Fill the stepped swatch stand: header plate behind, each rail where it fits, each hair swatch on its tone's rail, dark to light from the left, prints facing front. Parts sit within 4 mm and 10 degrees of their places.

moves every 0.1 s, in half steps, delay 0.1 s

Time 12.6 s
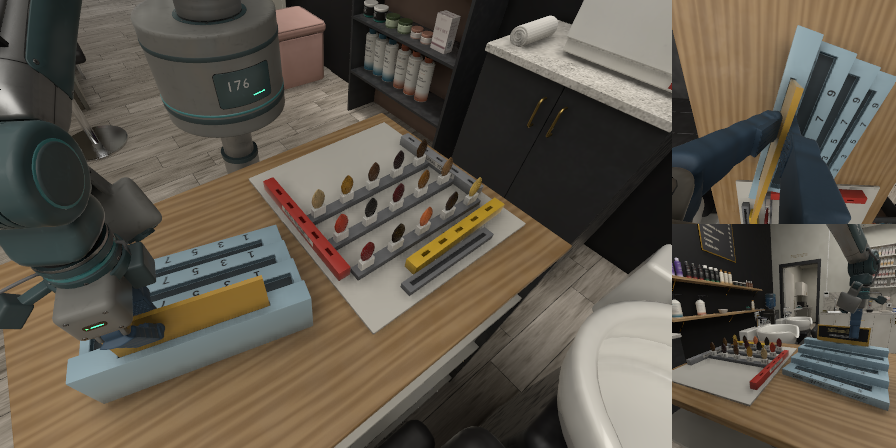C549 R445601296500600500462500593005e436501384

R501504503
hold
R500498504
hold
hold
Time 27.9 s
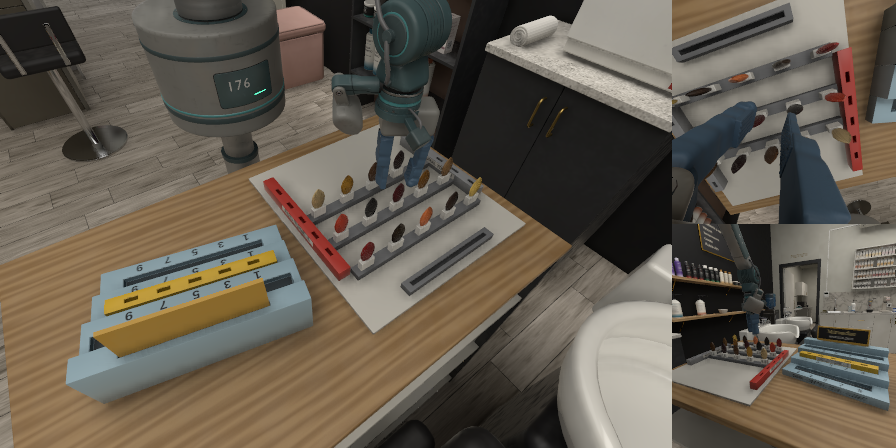C549 R529602368499600497400499494035e484470420

R599512549501468498500
R597512548503466499500
R599512547503466497500
R598516547502468496500
R593522547501470498500
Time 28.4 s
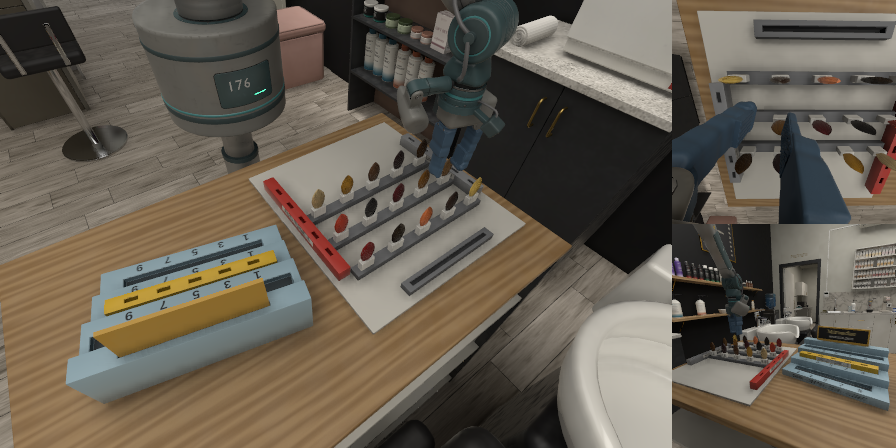C549 R556606381500600499407499464035e498481427

R580542542501472498500
R564558533501478498500
R541552521501486498500
R523532512501492498500
R507514505
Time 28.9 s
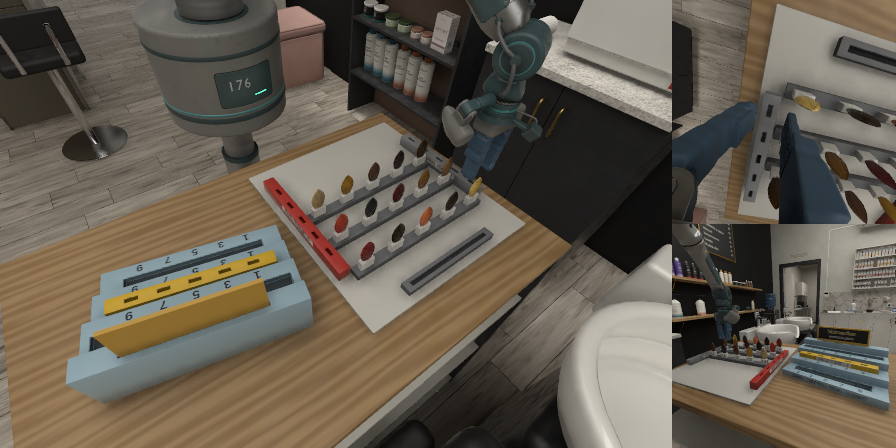C549 R577618391499600499417499444035e510498432

R499502502
hold
hold
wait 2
R493498497
hold
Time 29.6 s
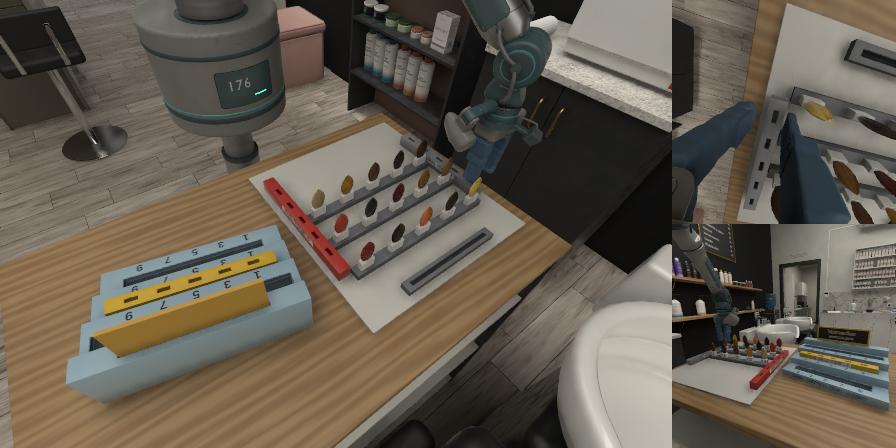C549 R578620392500600500418500443035e511500432

R494496498
hold
hold
R494512504500498500500
R493528506
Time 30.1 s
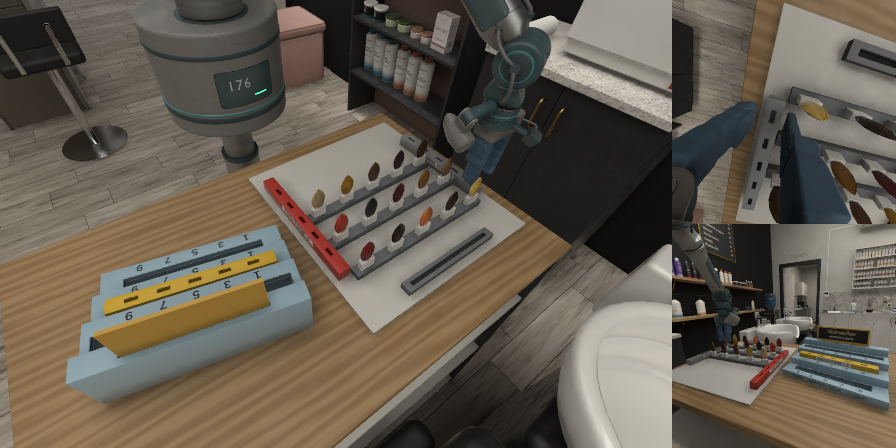C549 R577620391500600500418500443035e510500431

R494536504
R497530501
R499518502500500500500
R500504504
R500496504
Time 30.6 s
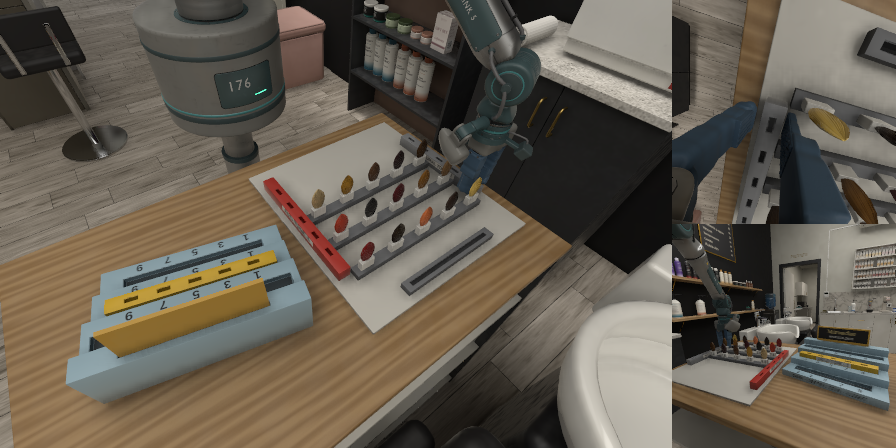C549 R577628392500600500418500442035e512506431

hold
hold
hold
R497496501500500500480
hold
hold
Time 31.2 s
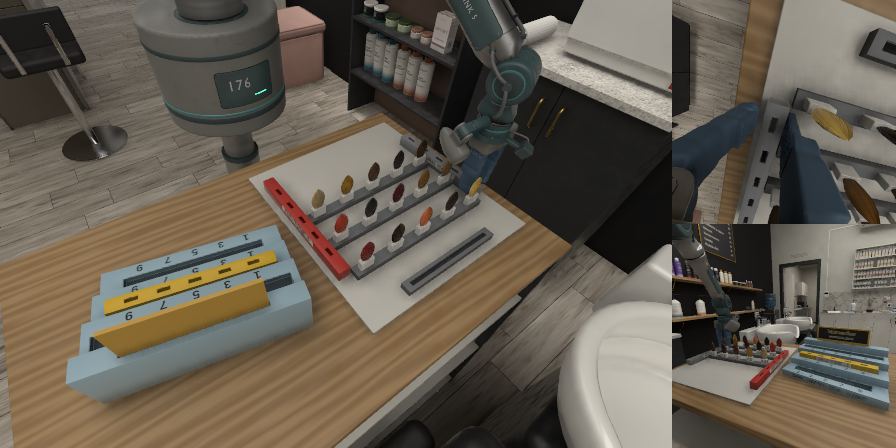C549 R578628393500600500418500442026e512506431

hold
hold
hold
R496478500
R496456500
R498422499
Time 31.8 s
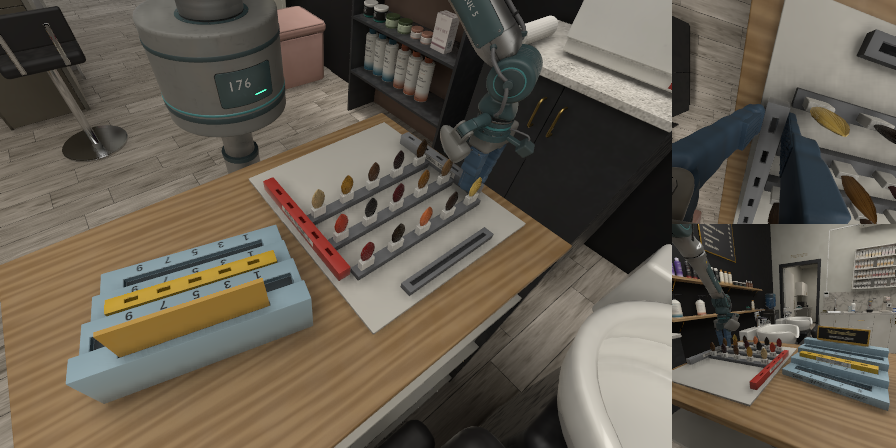C549 R578625392500600499418500442025e512505431

R494400500
R477400493500506500500
R454420485500514500500
R424450473502524501500
R404474465502530501500
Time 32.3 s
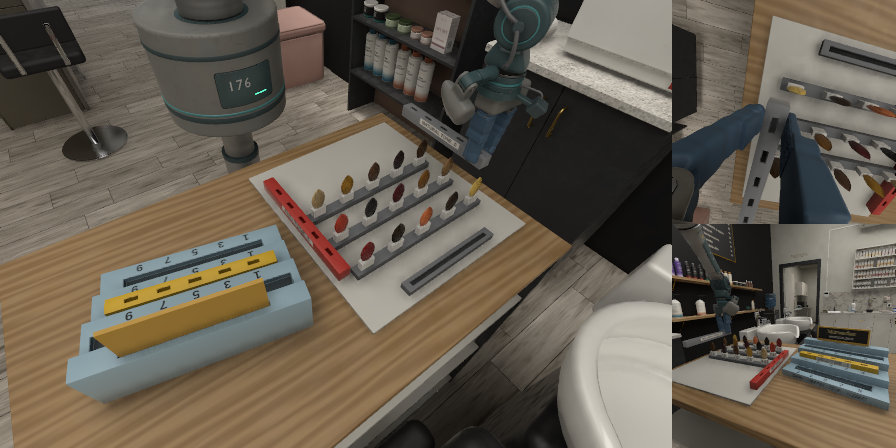C549 R571604390501600499415500448025e506486433

R395488461500534500500
R392492462499534502500
R392494464499534502500
R392494462499534502500
R392494462499534502500
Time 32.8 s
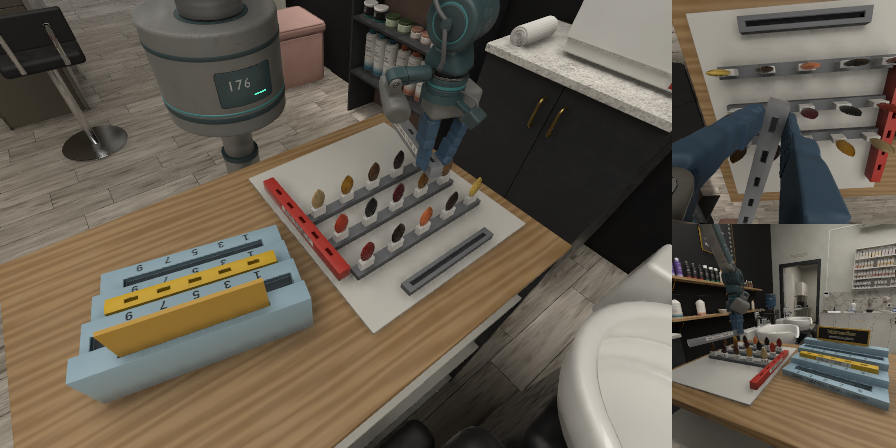C549 R544602379501600498403501477025e492473427

R392494462499532502500
R394494463497532501500
R394494463497534501500
R394492463499534502500
R394494463499534502500
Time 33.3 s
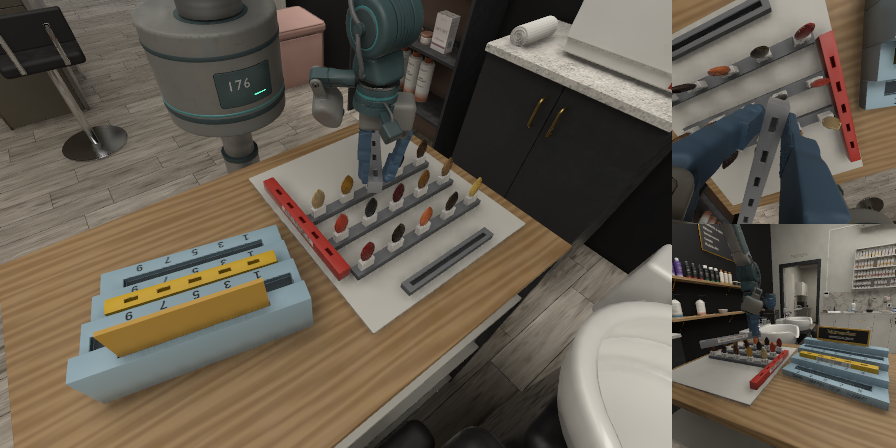C549 R515601369500600496400501509025e478465420

R394494463499534502500
R394494463499532502500
R394494463499532502500
R394494463499534502500
R396494464499534502500
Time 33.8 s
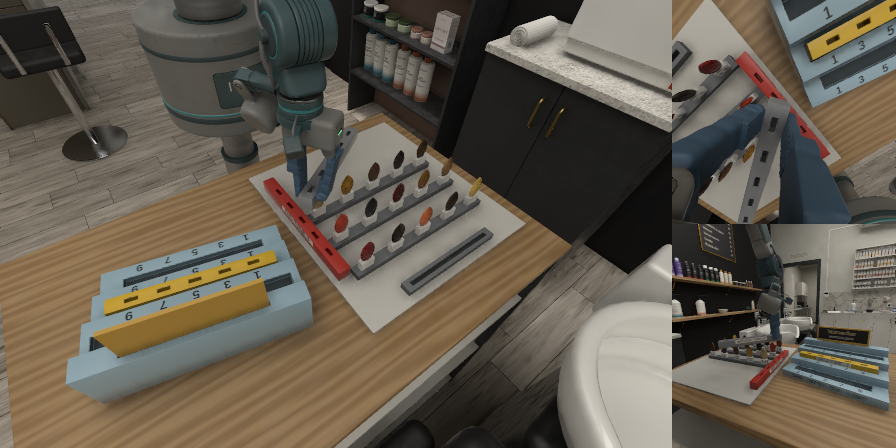C549 R487601358498600495408500539025e463461413

R396494464499534502500
R395494466497534501500
R395494466497534503500
R396494464498532504500
R396496464499532502500
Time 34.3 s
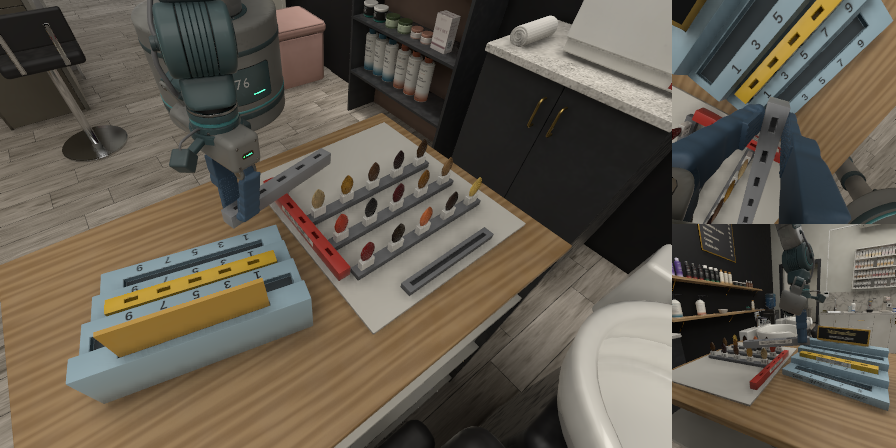C549 R459600347496600494425500566025e447461408

R396500464499534502500
R397506466499534502500
R405526468499530502500
R414548471499528502500
R421558472498526504500
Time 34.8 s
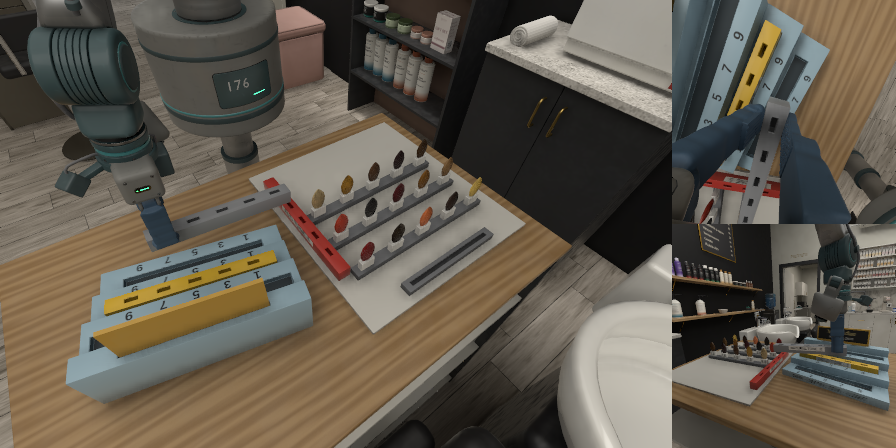C549 R431604337493600496448500585025e433466401

R428556475497524503500
R448544485497516501500
R471528492498510499500
R490510498
hold
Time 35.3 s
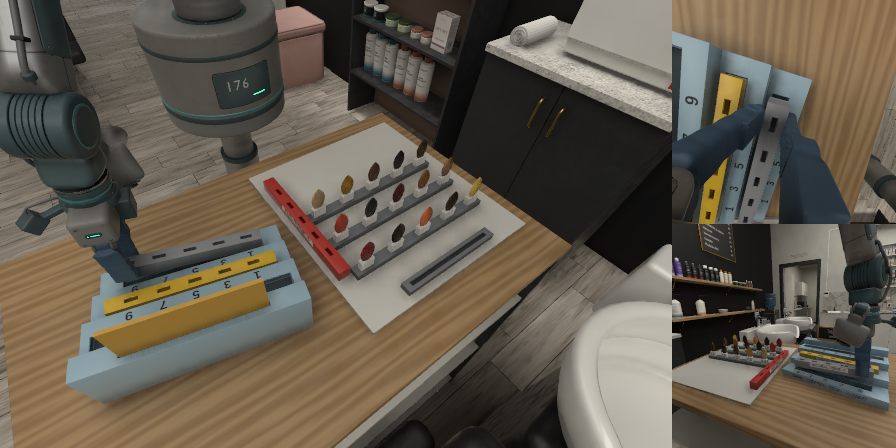C549 R417616331492600496463500593025e424478393

hold
R501496503
hold
hold
R503496503
R504496506
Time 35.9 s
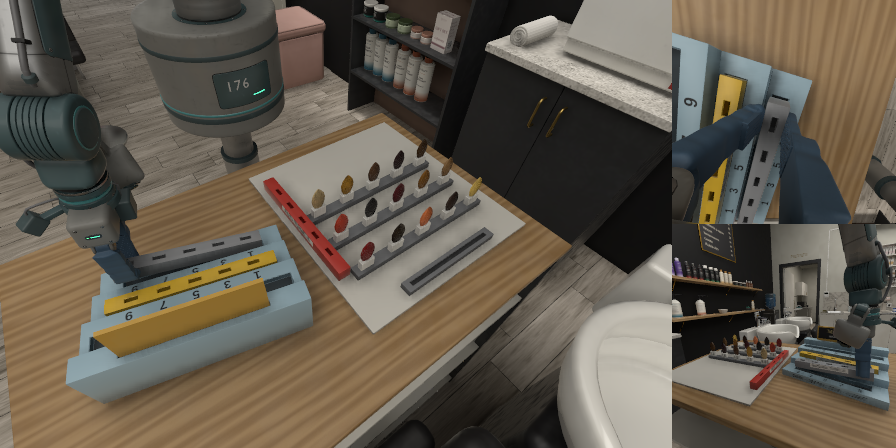C549 R417617331491600496463500593025e424478393

R504496506
hold
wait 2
R501500503
R499504502501500498500
R499506502
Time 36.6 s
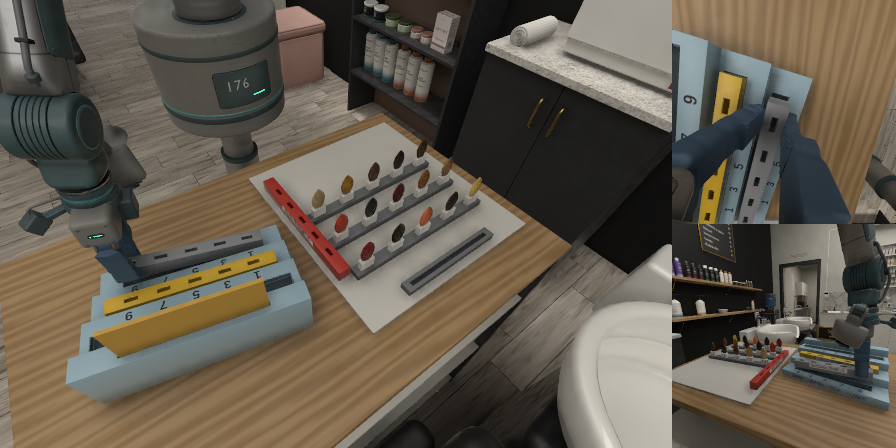C549 R418617332492600496463500593025e424478393

R501506503
R500508504
R500508504
R499508502
R501504503
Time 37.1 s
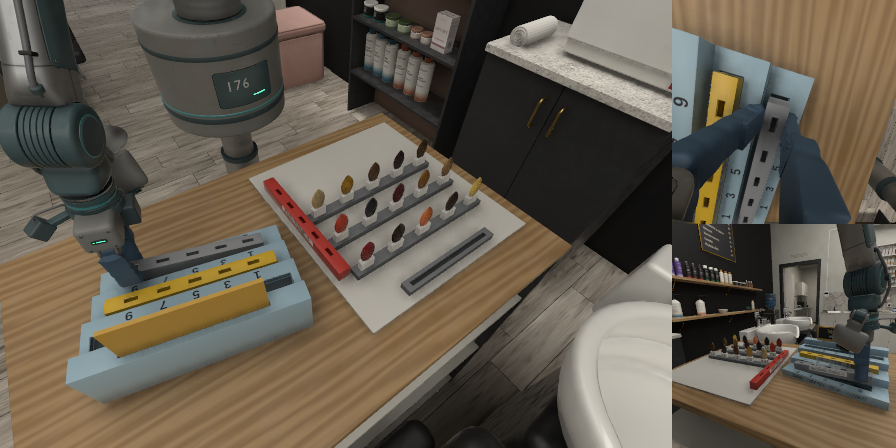C549 R417620332492600497463500593025e424480392

R501502503
R501498503
hold
hold
R501496503498500499510
R501496503498500499507
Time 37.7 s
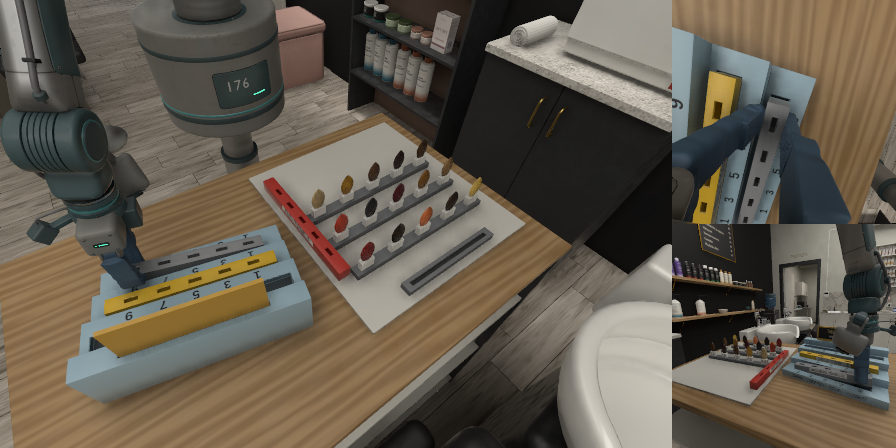C549 R417621332492600497463500593025e424481391

R501496503500500500500
hold
hold
hold
R503486508500502500500
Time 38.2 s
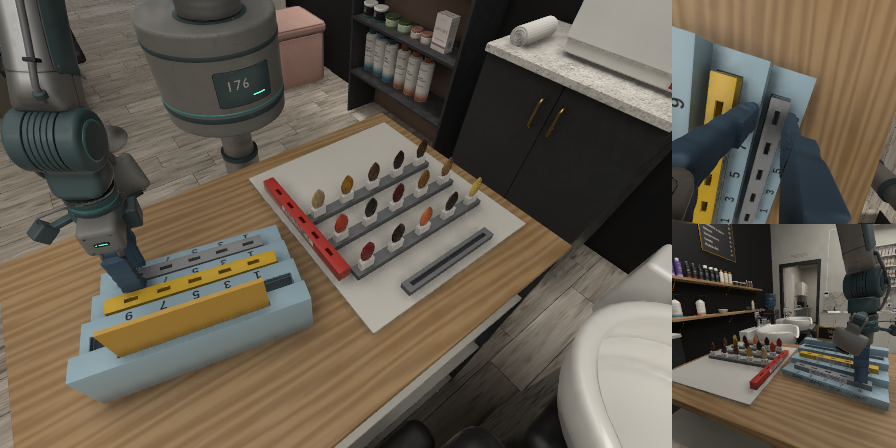C549 R418621331492600496462500593032e424481392

R512476518500508500500
R533476540500522500503
R552486563501536498503
R564494576501546498500
R569498580502550496500
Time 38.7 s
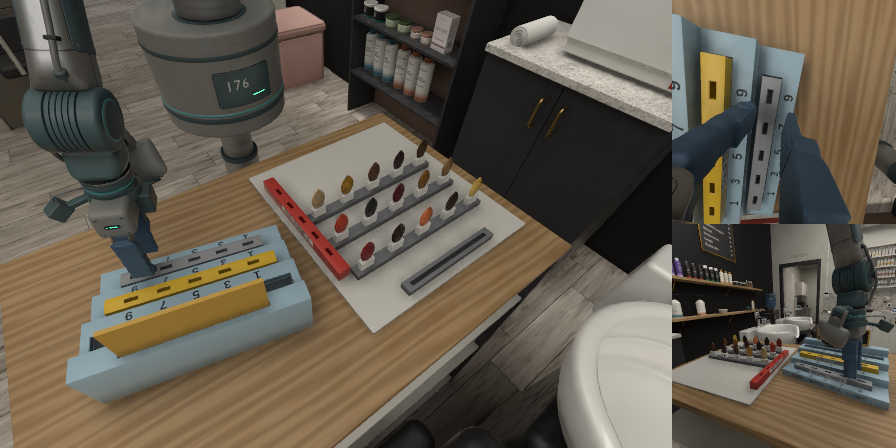C549 R424617339492600498477501597035e428475395

R571500581502550496500
R570500583500550496500
R572500584500550496500
R572500584502550496500
R570502583502550496500
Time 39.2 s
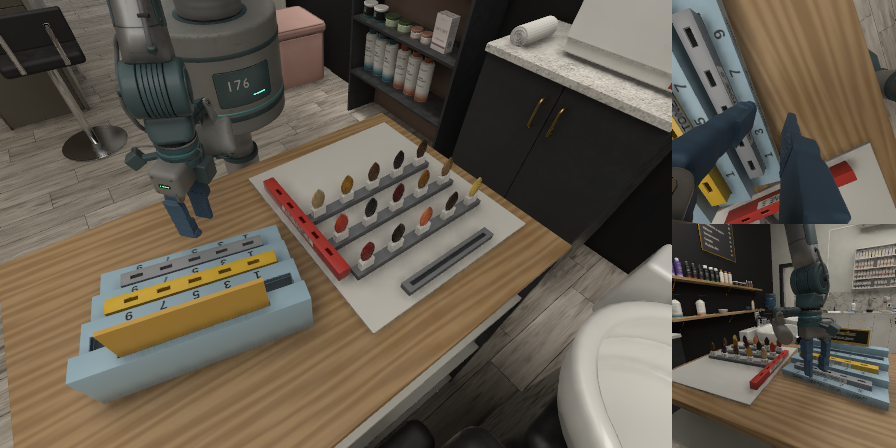C549 R443618360495600500523501597035e439468400

R571502581499550497500
R571500581499550497500
R571500581499550497500
R566500577497548497500
R560502570497544497500
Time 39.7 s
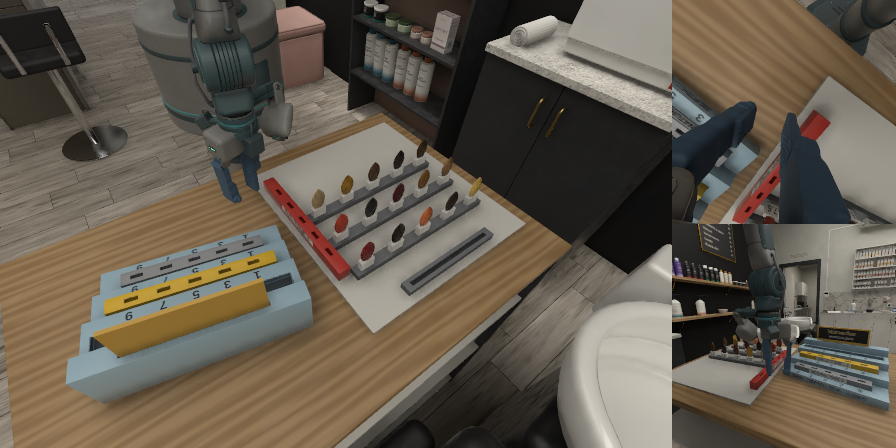C549 R462619382498600501565501576035e453464407

R545500553499532497500
R529500534501520498500
R513500516501510498500
hold
R499498502
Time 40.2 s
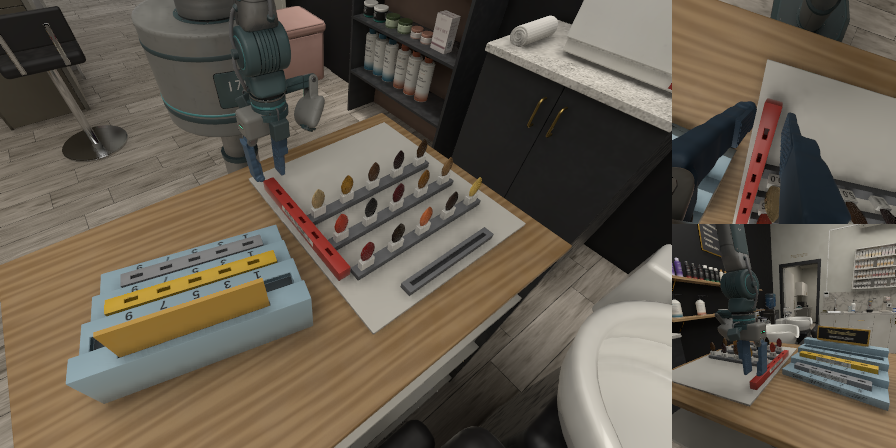C549 R472620394499600500582501557035e463463412

hold
hold
R500500496
R499504491
R499516493
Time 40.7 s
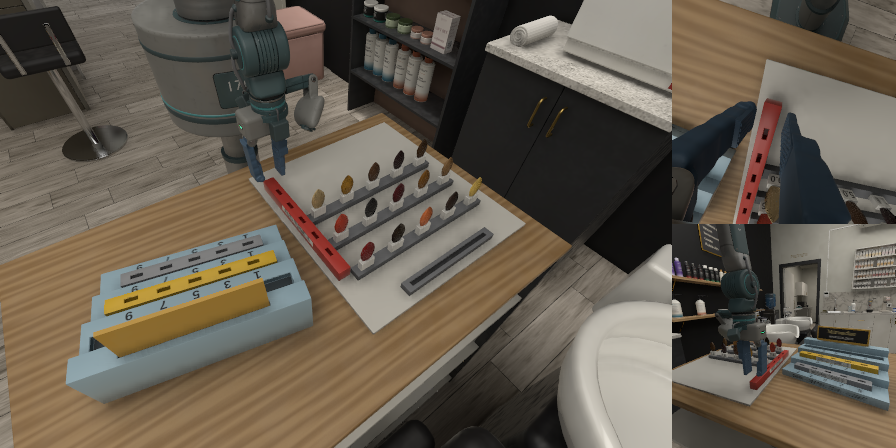C549 R472620393500600500582500557035e463463412

R498526499
R499532502498500499500
R499532502
R497520501
R496506500
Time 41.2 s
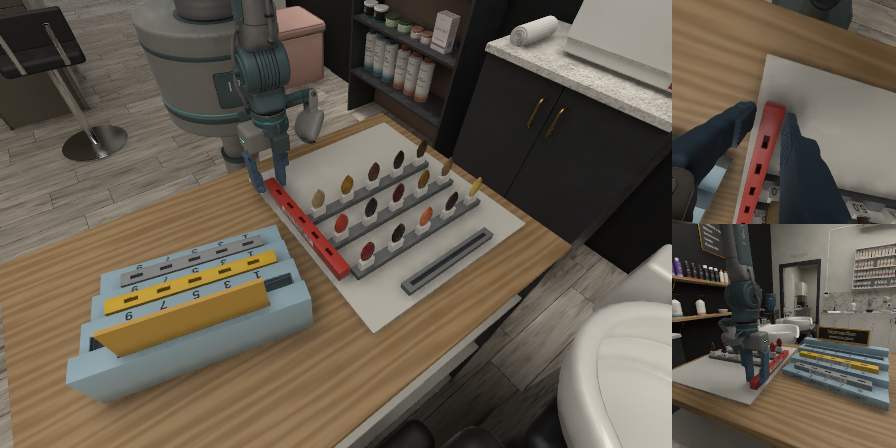C549 R472627392500600499582500557035e464469407

R496498500
R497496501
hold
hold
R499498502500500500480
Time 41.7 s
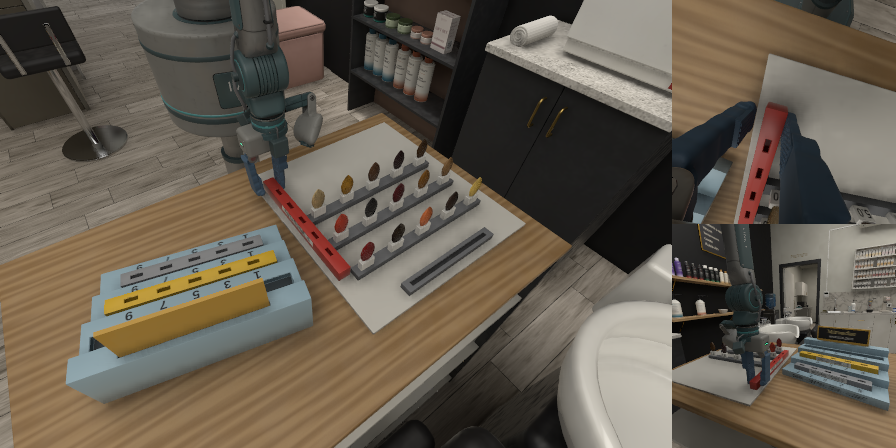C549 R472628392500600499582500557035e464470407

hold
hold
hold
hold
hold
R499480502
